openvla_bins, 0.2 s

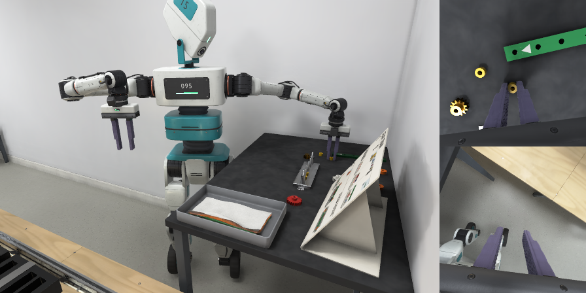R -370 -1 1049, 2 94 35, -100 -1 8, 40. L 550 52 1310, 3 94 35, 89 14 -44, 16. Base. Camera 538, -3 -94 -35

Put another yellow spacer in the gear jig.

128 128 128 128 128 128 79 125 104 117 128 128 128 1 128 128 128
